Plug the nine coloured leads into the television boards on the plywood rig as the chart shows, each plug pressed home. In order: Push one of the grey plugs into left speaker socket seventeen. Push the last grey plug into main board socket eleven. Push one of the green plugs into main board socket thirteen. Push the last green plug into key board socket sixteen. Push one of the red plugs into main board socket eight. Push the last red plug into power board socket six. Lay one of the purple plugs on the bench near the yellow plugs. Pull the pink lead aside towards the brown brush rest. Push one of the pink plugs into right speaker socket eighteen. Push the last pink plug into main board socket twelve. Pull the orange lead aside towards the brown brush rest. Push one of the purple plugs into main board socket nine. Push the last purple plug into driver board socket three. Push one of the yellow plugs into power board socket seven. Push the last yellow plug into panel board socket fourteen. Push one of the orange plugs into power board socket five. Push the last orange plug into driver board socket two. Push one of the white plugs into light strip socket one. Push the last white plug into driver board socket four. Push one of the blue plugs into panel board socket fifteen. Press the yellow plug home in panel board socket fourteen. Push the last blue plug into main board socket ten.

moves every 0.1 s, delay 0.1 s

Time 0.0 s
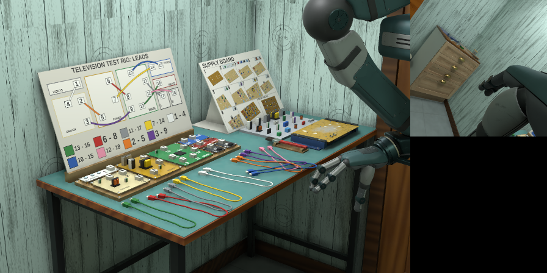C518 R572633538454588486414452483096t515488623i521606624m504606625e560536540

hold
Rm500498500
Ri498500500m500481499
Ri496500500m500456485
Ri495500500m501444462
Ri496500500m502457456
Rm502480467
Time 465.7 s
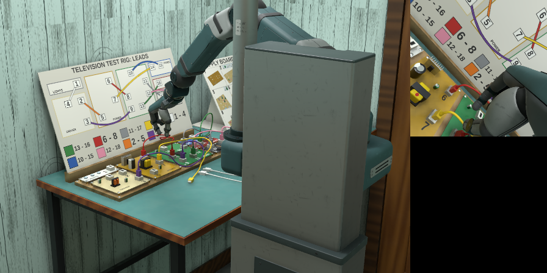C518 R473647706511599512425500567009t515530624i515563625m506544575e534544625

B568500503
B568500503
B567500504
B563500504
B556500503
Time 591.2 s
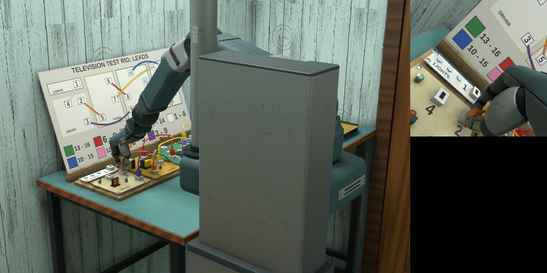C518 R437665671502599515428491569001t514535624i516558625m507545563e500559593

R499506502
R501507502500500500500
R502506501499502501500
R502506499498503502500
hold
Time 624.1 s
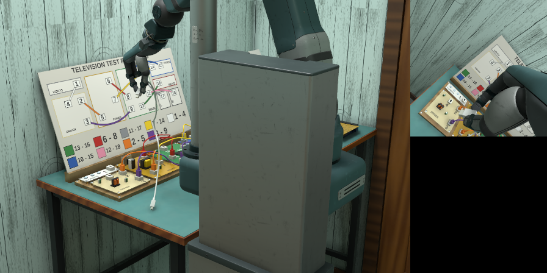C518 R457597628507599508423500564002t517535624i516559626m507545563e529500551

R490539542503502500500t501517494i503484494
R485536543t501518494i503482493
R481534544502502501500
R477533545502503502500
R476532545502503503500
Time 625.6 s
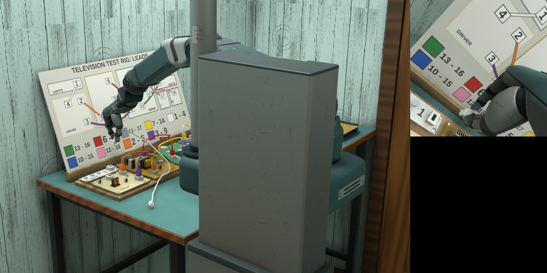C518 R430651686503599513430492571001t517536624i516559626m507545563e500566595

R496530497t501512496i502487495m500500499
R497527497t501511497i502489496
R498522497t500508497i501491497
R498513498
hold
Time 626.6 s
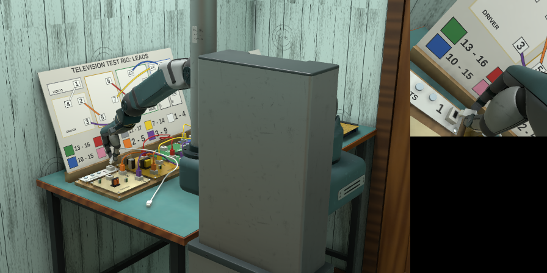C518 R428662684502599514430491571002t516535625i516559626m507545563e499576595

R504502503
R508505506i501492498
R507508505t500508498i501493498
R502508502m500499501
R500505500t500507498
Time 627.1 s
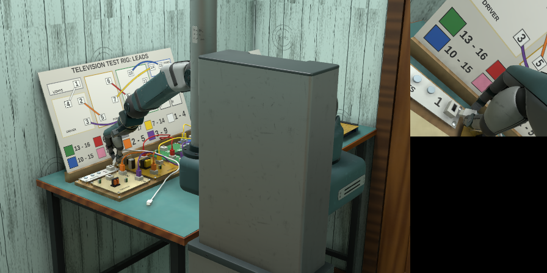C518 R430665686502599514430492571002t516535625i516559626m507545563e500579596

R500502499m500499502
R499499497500499500500
R497499496
R496498496500499500500t500507498i501493498
R497498497
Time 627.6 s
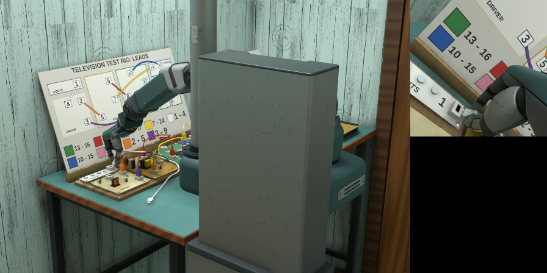C518 R429665685502599514429492570002t516535625i516559626m507544565e499578595

R497498497500499500500
R497498497m499500501
R498498497
hold
R500497500
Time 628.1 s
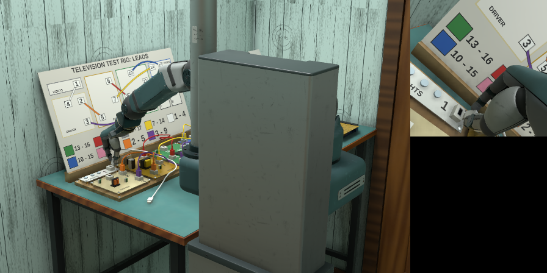C518 R428664684502599514429492570002t516535625i516559626m506544566e499577595

R500495500
R500492500
R500491499
R500493497
R500497495
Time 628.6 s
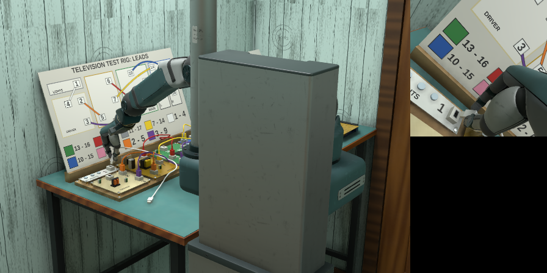C518 R428661684502599514429492570002t516535625i516559626m506544566e499574595

hold
hold
hold
R499503500499499498500
R498505501497499497500
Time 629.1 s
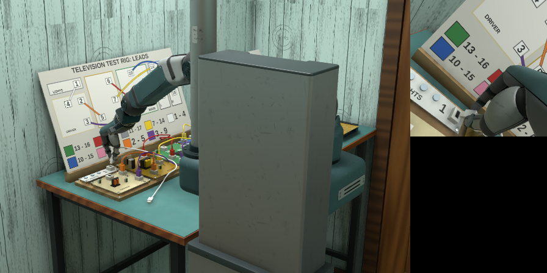C518 R428661683503599514428493569002t516535625i516559626m506544566e499574595

R498506501
R499504502
R499503502
R499503502
R500503500
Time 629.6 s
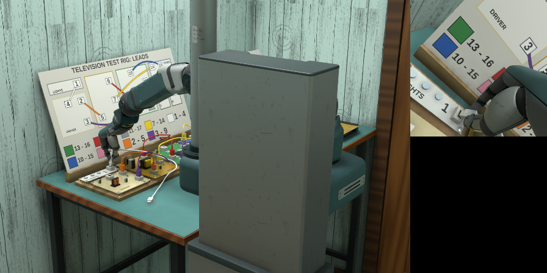C518 R427663684505599511428496569002t516535625i516559626m506544566e499581595

R500502498t502508498i501492498
R498501496t502509497i501491497m500501499
R496501495t502511497i501490497m500501498
R495501494500499500500t502512496i502489496
R496501494t502513496i502488496m500500498
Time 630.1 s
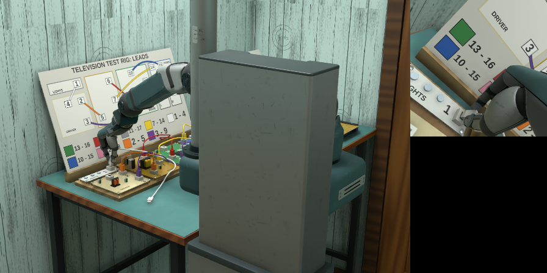C518 R426663682504599512428495569002t516535625i516559626m506545564e498579594

R496502494500499500500i502487496
R496502495
Rt500511496i502489496
Rt500510497i502489497
R501501500t500509497i502491497
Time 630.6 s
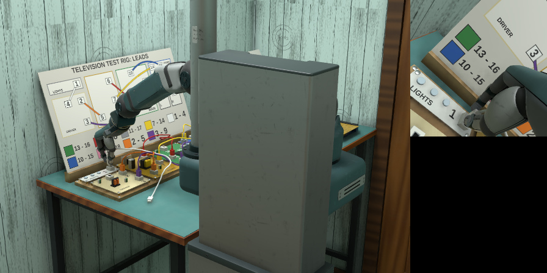C518 R425664680504599512427495568002t515535624i516559626m506545563e497578594

R502501500t501511497i502490497
R502501500t501512497i502488496
R501501500t501513496i501487495
hold
R500501500
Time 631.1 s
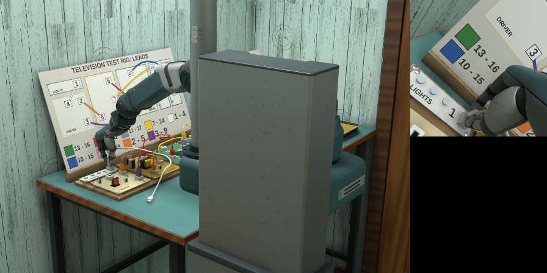C518 R425664681504599512427495568001t515535625i516559626m506545563e497578594

Ri502487496
hold
R500501500499501500500t502514495i503486495
R500501501497504502500
R501501502496507504500t502515495
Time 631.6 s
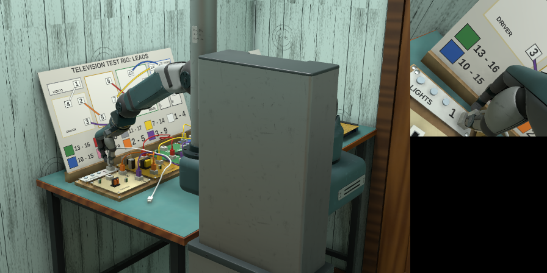C518 R425664681504599510429496570001t515535624i517559626m506545563e498579594

R502502501499503502500i502485495
R503502499502497499500
R502503498500500500500
R501503499498505503500
R500503501499503503500
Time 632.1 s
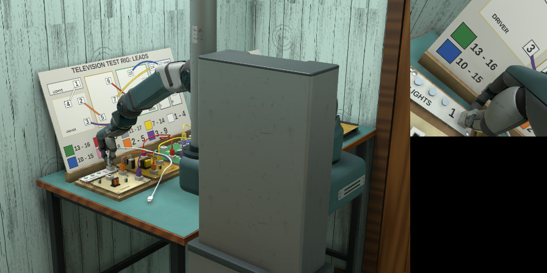C518 R425664681500600508433494574001t514536624i517559626m506545563e498577594

R500503502502499500500
R500504500503496498500
R501504498503496498500
R501505499501500500500
R501505501499503502500
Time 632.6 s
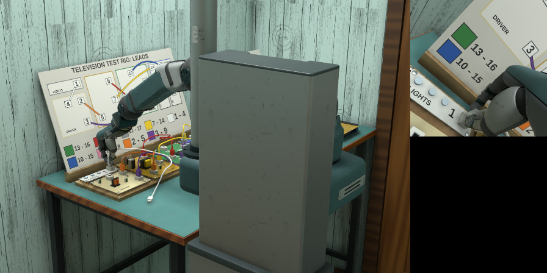C518 R425664681501599512430492571001t515536624i517559626m506545563e498576594

R501505501498504502500
R501505501499502501500
hold
hold
R499506500502497498500t502516495i501483494
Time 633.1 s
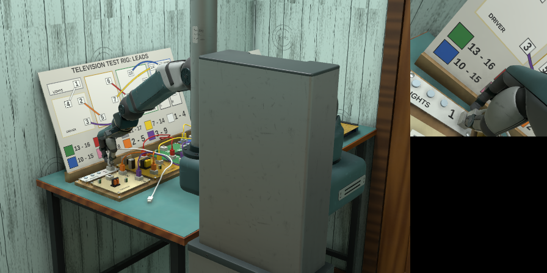C518 R426664681499599511432491573001t515536624i517559626m506545563e498576594

R498507499503495497500t502518494i502482493
R500507499501498499500
R502508500498502501500i503482493
R503508501499501500500
R503509500501498498500
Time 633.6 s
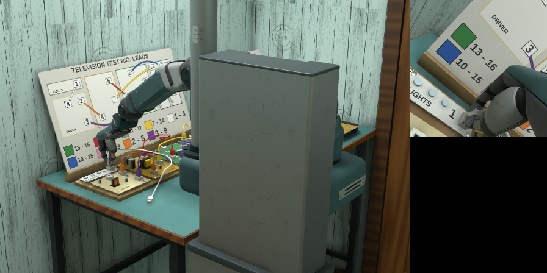C518 R425664681500599512431491571001t514535625i516558626m506545562e498576594

R502509500500499499500
R500509500498503501500
R500509501499502501500
R500509501500499499500
hold
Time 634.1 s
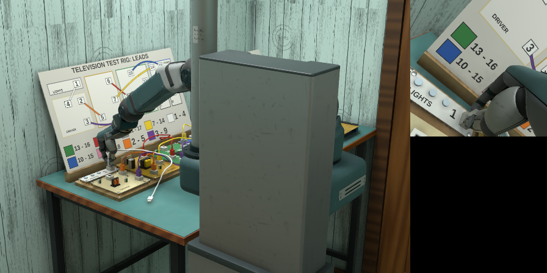C518 R425665681500599513430491571001t514535625i516558626m506545562e498577594

R501509500
hold
hold
R503506500
R504504500
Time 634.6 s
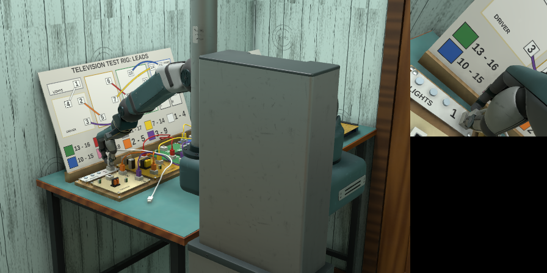C518 R425665681500599513430491571001t514535625i516558626m506545562e498577594

R504504501500499499500
R504504501501499499500
R503505502500500500500
R502505502499502500500
R500506502498502501500
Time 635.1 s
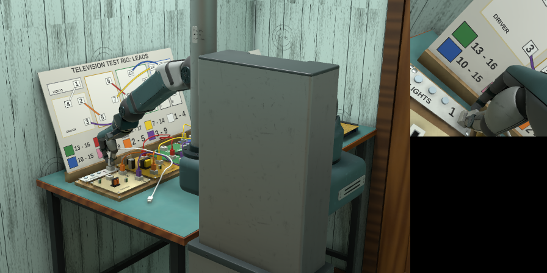C518 R426665681500599513430491571001t515535625i516558626m506545562e498576594

R499506501498502501500
R499507499499501500500
R500507498500498499500
R502507498502497498500
R503507499502497498500
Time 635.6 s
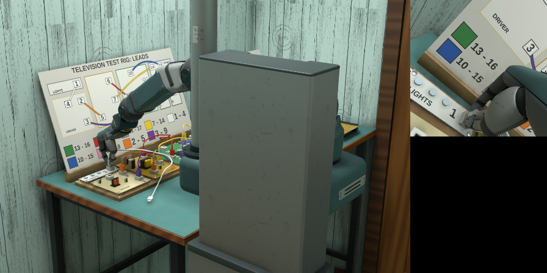C518 R425665681500599513430491570001t514535625i516558626m506545562e498576594

R504508501500500499500
R503509502498502500500
R501509502497503501500
R500507501498503501500
R501507500499501500500
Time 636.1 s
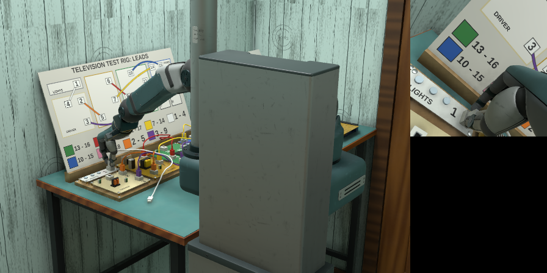C518 R425666681499599512432491572001t514535625i516558626m506545562e498578594

R501507499501499499500
R501507499501498499500
hold
hold
R501505500
R500503500t503516494i503485494
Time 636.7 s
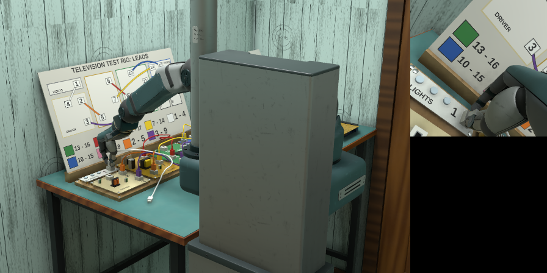C518 R425666681500599513430491571001t514535625i516558626m506545562e498577594

R500503500t502515495i502486495
hold
Rt502514496i502487496
hold
R500503500t502513496i502487496
Rt502509497i502491497m500500502
Rt501501499i500499499m500499507
Rt501496500i499504500
Rt501496500i499505499m500499510
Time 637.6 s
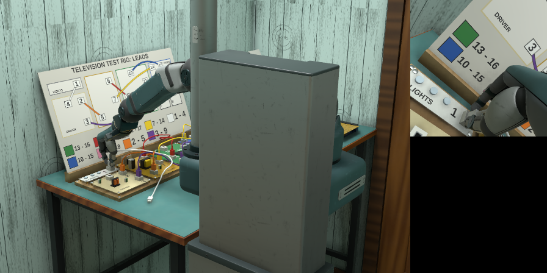C518 R425666681500599513430491571002t514534624i516559626m506544566e498577594

Rt501496500i499505499m500500509
Ri500503500
Rt500499500i500501500m500501506
R499501499
R496495494500499500500i500499500
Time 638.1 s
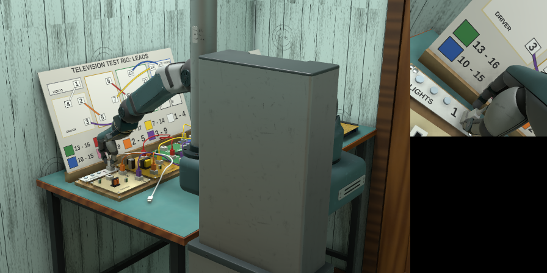C518 R425666681500599513430491571009t515530624i515564625m506544576e498577594

R493489490500498500500
R492479489499498499500
R493471491498498498500m500500499
R494461494496499496500m500500498
R496459496494499495500
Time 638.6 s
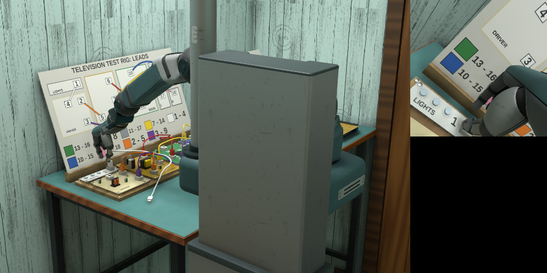C518 R422654676502599510428495569009t515530624i515564625m506544576e496567592

R497472498m500500498
R499489499498500498500
hold
hold
hold
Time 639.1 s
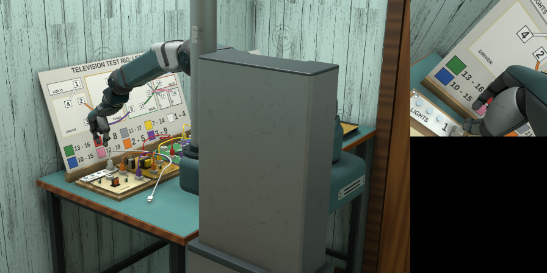C518 R421647676506600506428500569009t515530624i515563625m506544575e496566592

hold
B503500500
B512500501
B526500503
B540500505
B551500507
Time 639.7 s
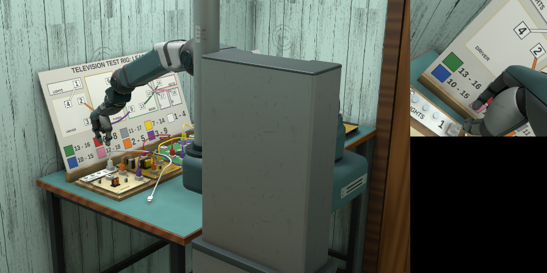C518 R425647680506600506427500569009t515530624i515563625m506544575e502566599

B559501508
B564501509
B566501507
B564500506
B559500506
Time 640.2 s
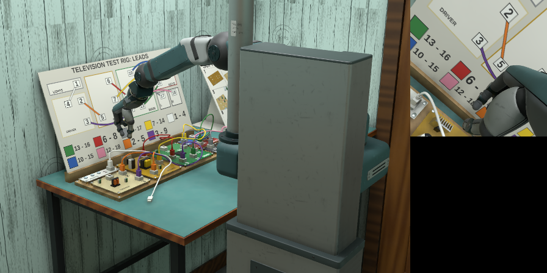C518 R443647704505600506425500566009t515530624i515563625m506544575e521566622

B550500506
B539500506
B526500504
B512500502
hold
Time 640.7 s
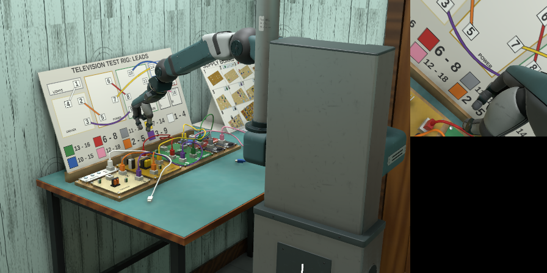C518 R452647715505600506424500565009t515530624i515563625m506544575e530566635

hold
hold
hold
R503500478500497500500t500498500i500502500
R506500454501495499500
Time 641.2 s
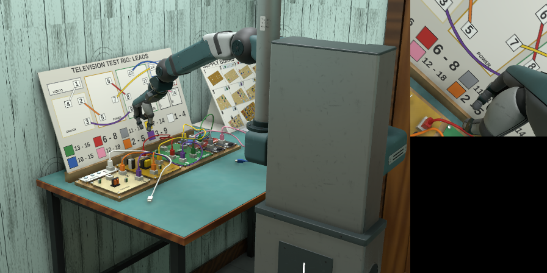C518 R452647715505600506424500565009t515530624i515563625m506544575e530562634

R509499439501493499500
R510501433501491499500
R510502429501490499500
R510501426501490499500
R511501426501489499500
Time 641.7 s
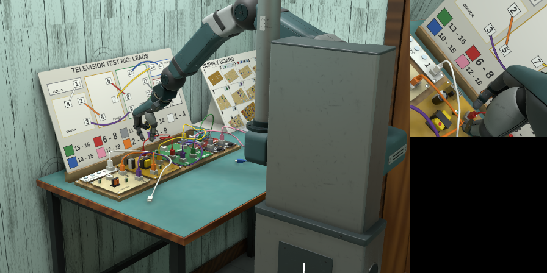C518 R456648682505599510415499553012t515528624i516565625m506544575e531536620

R510501425501488498500
R509504428500488498500
R508507434500489499500
R506514445500491499500
R504523461500493499500
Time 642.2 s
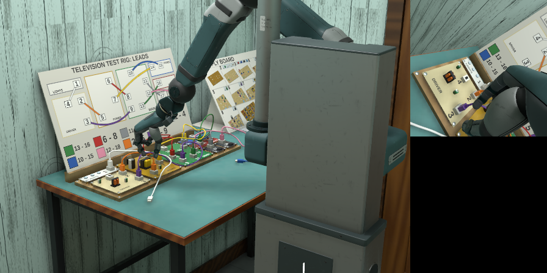C518 R460650648504599513407499536012t515528624i516565625m506544575e530526607

R502531473500495499500
R501535480500497500500
R501529486500498500500
R500516492
hold
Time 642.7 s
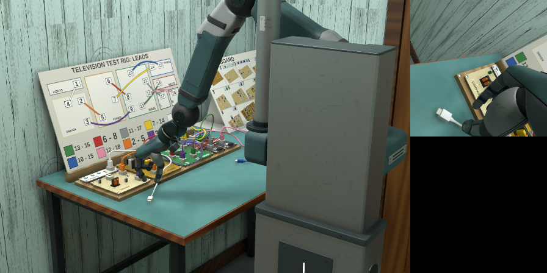C518 R461664636504599513404500529012t515528624i516565625m506544575e524533606

R500500499
hold
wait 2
R499500500
hold
hold
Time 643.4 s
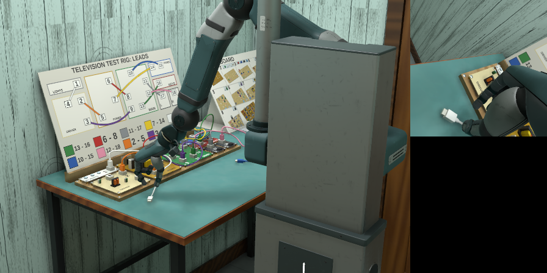C518 R461665636504599513404500529012t515528624i516565625m506544575e524533606

hold
R501511496500499500500
R501523493
R501526493500499500500
R501520496500499500500
R501510498
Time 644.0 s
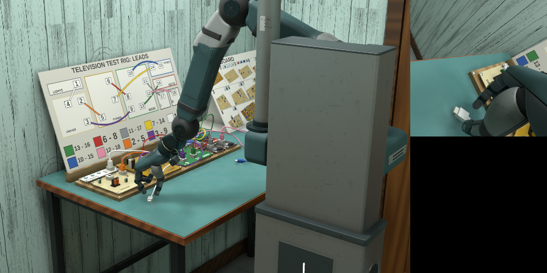C518 R461674634504599513404500527012t515528624i516565625m506544575e520540607

hold
R500501499
Ri499501500
Rt500506500i500496500
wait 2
Rt501505500i501495500
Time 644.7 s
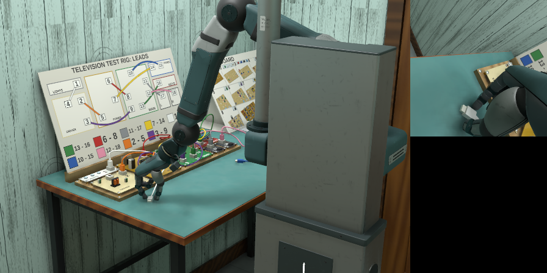C518 R461674634504599513404500527007t514532625i515563625m506544575e520541607

Rt501505500i501495500
Rt501505500i501495500
Rt500502499i500497499
Rt501505498i501494498m500500498
R501502500499501500500m500500497
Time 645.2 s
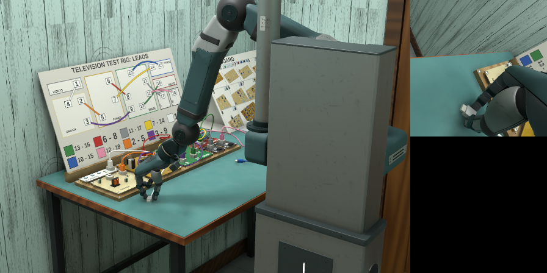C518 R461674634503599513404500527003t515534625i515561626m506544574e520541607

R501502501494510502500t500506498i501493498
R502502502487519504500m500500497
R502502503484524506500
R503503504484526508500m500500497
R503503505484527511500
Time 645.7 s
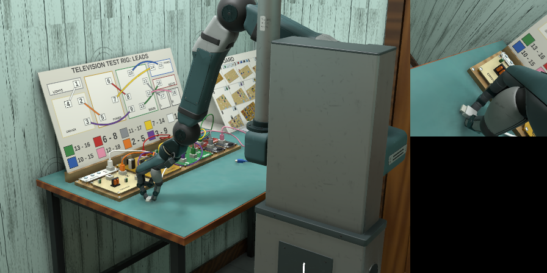C518 R461674634495600494417499555002t514535624i516559625m507544570e520541608

R504503506484528513500m500500497
R504504507484527515500
R503504506485526517500
R503505506487524519500
R503506506488522520500t503506499m500500499
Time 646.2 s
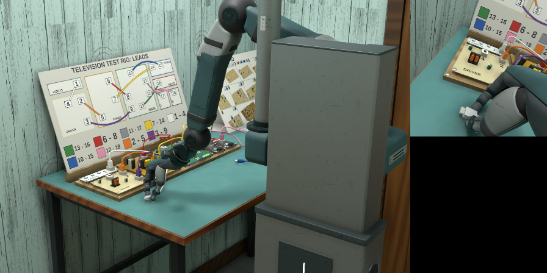C518 R461674636461589478450500587002t514535624i516559625m507544567e520544612

R503506505490519521500
R503506505491516521500
R502506505492514522500t499506499
R502506505493512523500
R502506505494510523500
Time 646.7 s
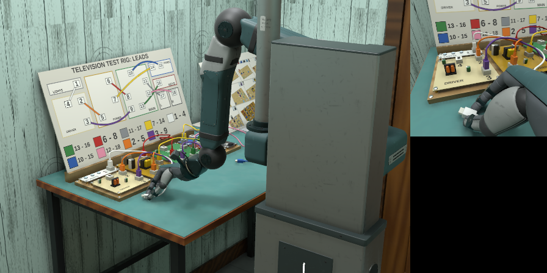C518 R461675638429567481474500597002t517534625i516559625m507544567e517556615

R502506505495508521500
R502504503497505514500
R501503502
hold
hold
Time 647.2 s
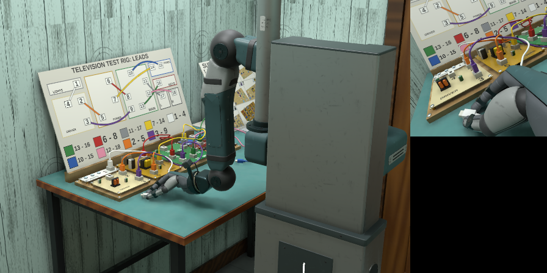C518 R461675639413547486484500599003t517534625i516559625m507544567e516565617

hold
R501500501t498512496i501491497
R501492501t498518493i502486495m500500499
R500483501t499520493i503484494m500500498
R500477501t500516494i502486495m500500497
